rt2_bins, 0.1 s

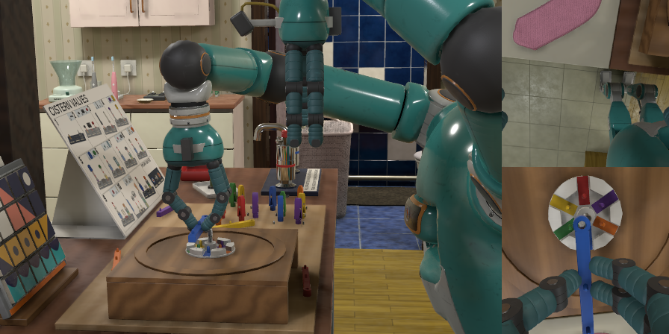R 500 60 140, -6 -1 -100, -99 8 6, 6, tips 0 -12 145, 12 11 146, -12 11 146. L 345 297 324, 0 0 -100, 0 -100 0, 126, tips 0 75 145, 12 -74 147, -12 -74 147. Base. Camera 353 1223 466, 6 -98 -20, -100 -6 -2

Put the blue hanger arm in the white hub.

0 128 130 120 128 128 128 255 128 128 128 128 128 128 128 128 128 128 128 128 128 128 128 0 128 128 128 128 128 128 128 128 128 128 128 128
